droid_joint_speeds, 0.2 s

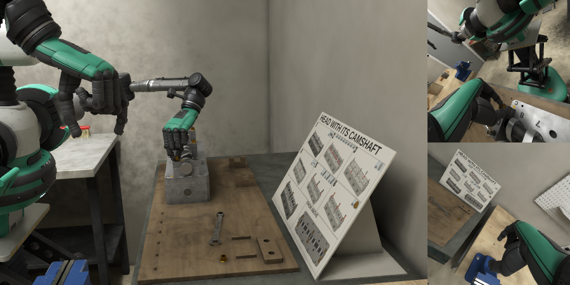R joints 110 87 -45 120 -81 107 -147, 348 -345 1216, 0 0 -100, 100 1 0, 30, tips 15 16 125, 15 78 126, 6 44 74, -10 40 66, -22 39 59. L joints 114 53 -100 93 139 -92 -89, 435 176 1011, -3 -5 -100, 63 77 -6, 2, tips 17 -34 124, 16 -57 125, 6 -45 63, -10 -43 56, -22 -42 51. Torso joints 221. Base. Camera 492 -945 1341, 5 97 -26, 100 -6 -5

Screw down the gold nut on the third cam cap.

[0.01, -0.02, 0.01, 0.01, 0.01, 0.02, 0.03, 0.68, 0.000, 0.000, 0.000, 0.000, 0.000, 0.000, 0.000, 0.000, 0.000, 0.000, 0.000, 0.000, 0.000, 0.000, 0.000, 0.10, 0.64, 0.01, 0.63, -0.21, 0.92, 1.28, 1.00, 0.013, 0.067, 0.024, -0.012, -0.054, 0.023, 0.000, 0.000, 0.000, 0.000, 0.000, 0.000, 0.000, 0.000, 0.000, 0.000, 0.000, 0.000, 0.00]
